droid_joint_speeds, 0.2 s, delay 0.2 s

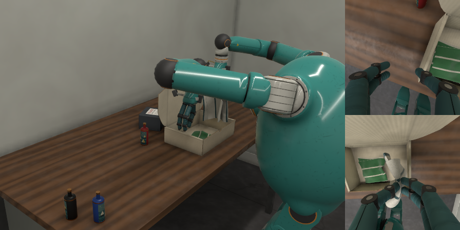R joints 83 61 -54 110 -88 101 -22, 436 -183 203, 0 -1 -100, -3 -100 1, 0, tips 0 -13 146, 12 4 147, -12 3 147. L joints 99 49 -82 110 -90 93 2, 411 124 146, 3 22 -97, 18 -96 -21, 53, tips 0 36 146, 12 -34 147, -12 -34 147. Torso joints 473. Base. Camera -263 1205 704, 52 -76 -38, -82 -58 3

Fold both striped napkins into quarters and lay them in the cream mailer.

[-0.27, -0.10, -0.17, -0.01, -0.31, -0.25, -0.02, 1.00, 0.000, 0.000, 0.000, 0.000, 0.000, 0.000, 0.000, 0.000, 0.000, 0.30, -0.11, -1.13, 0.01, 0.05, 0.05, 1.08, 0.49, 0.000, 0.000, 0.000, 0.000, 0.000, 0.000, 0.000, 0.000, 0.000, 0.004, 0.000, 0.000, 0.00]
